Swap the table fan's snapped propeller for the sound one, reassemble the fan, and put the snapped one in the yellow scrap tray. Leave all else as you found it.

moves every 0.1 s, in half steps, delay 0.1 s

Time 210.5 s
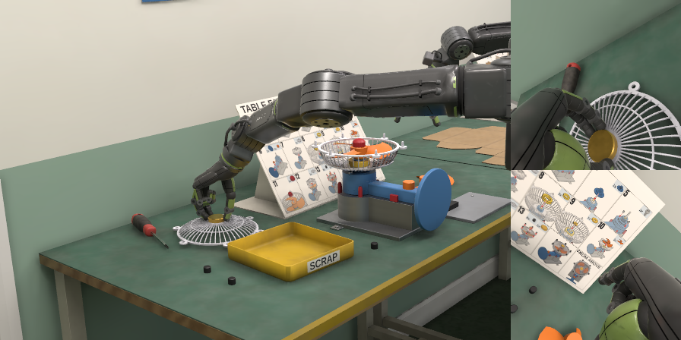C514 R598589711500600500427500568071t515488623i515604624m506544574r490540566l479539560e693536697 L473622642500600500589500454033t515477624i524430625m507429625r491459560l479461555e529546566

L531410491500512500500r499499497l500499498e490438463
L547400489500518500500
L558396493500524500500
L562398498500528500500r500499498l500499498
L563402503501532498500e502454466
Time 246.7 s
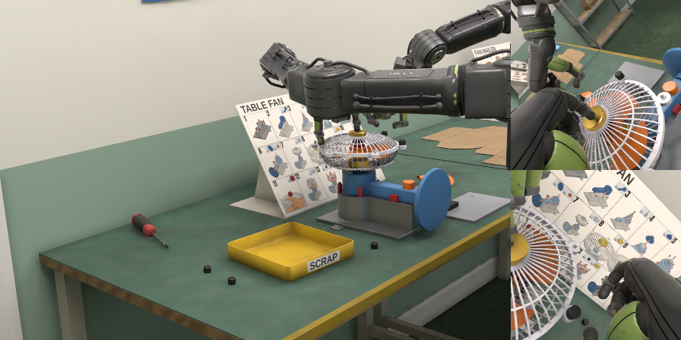C514 R575589686500600500418500558022t517521606i517572608m506543574r490540566l479539560e667525696 L544584654516598508411518459055t515501624i515406625m506456574r490459566l479461559e532546571

R501588557499454502500
R494596548500456500500
R492594544498456499500
R493588542500458500500 Li501515501
R499586544501460503500
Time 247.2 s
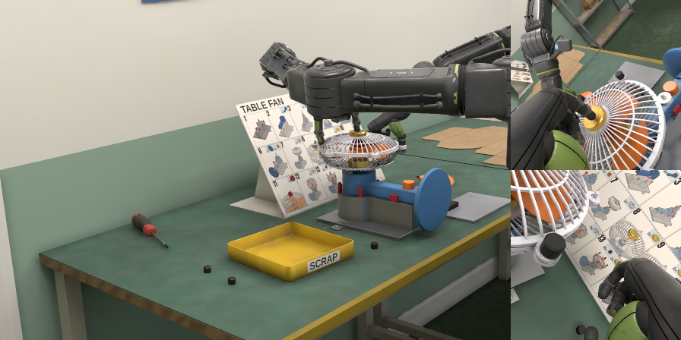C514 R574613701501600499402501519021t517521607i517572608m506543574r490540566l479539560e668539698 L544584654516598508411518459055t515501624i515406626m506456574r490459566l479461559e532546571

R505582545501464503500
R505568534501474503500
R502552513
R500526500
R499508497
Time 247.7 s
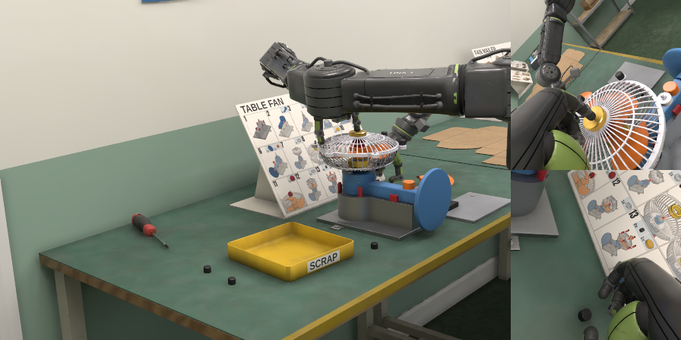C514 R575632709500600499400500496021t517521607i517572608m506543574r490540566l479539560e666554697 L544583654516598508411518459055t515501624i515406626m506456574r490459566l479461559e532546571

hold
hold
Li501514500
hold
hold
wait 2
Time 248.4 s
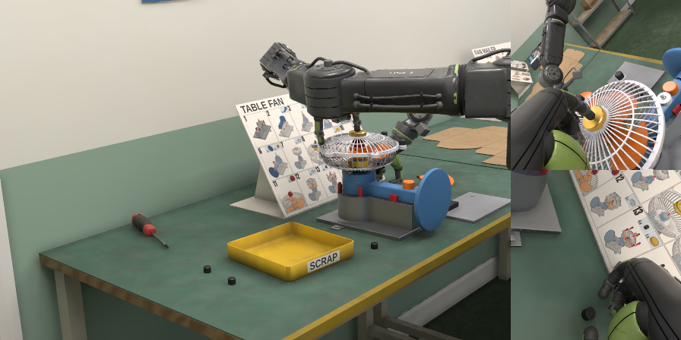C514 R575632709500600500400500496021t517521607i517572608m506543574r490540566l479539560e666554697 L544584654516598508411518459055t515501624i515406625m506456574r490459566l479461559e532546571

R498510499t500505500i500495500e491504499
R496520500e488508497 Li501514502
R497520501i500495500
R500516500i501495500
Ri501495500
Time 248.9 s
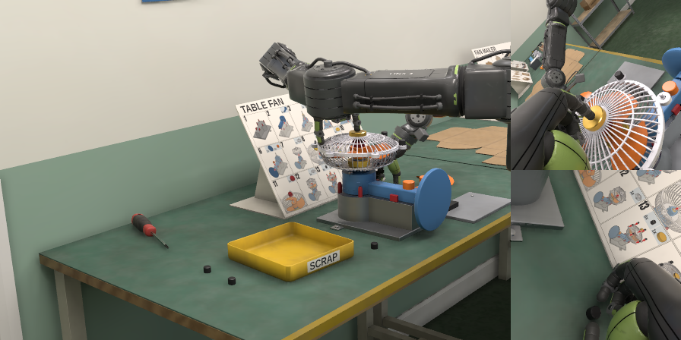C514 R574637709500600500400500496013t517526607i517567608m507543574r490540566l479539560e664556697 L544584654516598508411518459055t515501624i515405625m506456574r490459566l479461559e532547571

Rt501502500i501495500 Li501515502
Rt501503500i501495500
Rt500504500i500495500
Rt500504500i500495500
Rt500504500i500495500 Li502515501
